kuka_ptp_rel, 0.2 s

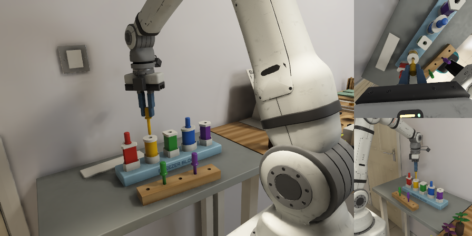R joints -2 16 104 0 60 56, 547 16 203, 0 0 -100, -81 -59 0, 16. Torso joints 453. Base. Camera -94 346 409, 79 -54 -31, -58 -81 -6

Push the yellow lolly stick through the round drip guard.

PTP_REL {A1 -0.09, A2 0.40, A3 0.36, A4 0.00, A5 -0.73, A6 0.09}
GRIP(8.8)
